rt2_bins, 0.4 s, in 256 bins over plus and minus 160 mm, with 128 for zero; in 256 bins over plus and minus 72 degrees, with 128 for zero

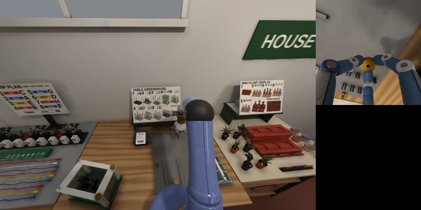R 549 -71 129, 1 0 -100, 99 -15 1, 21, tips 0 -18 146, 15 9 146, -17 9 146. Base. Camera 28 143 805, 81 -8 -58, -9 -100 0

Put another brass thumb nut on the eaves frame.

0 113 161 188 127 128 154 245 128 129 127 127 127 127 129 127 127 128 128 128
